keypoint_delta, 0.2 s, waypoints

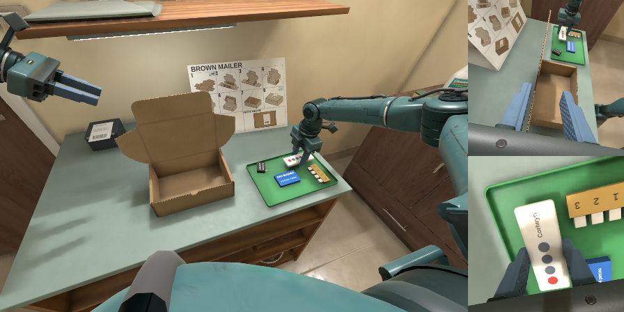R 244 526 517, -1 100 2, 36 2 -93, 41. L -326 220 420, 78 57 25, 31 0 -95, 37. Base. Head -18 45. Camera 562, 0 71 71, 100 0 0

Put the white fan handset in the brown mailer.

R500478500506501482493500517 L499500500500500501500501500 B500499500 E501500
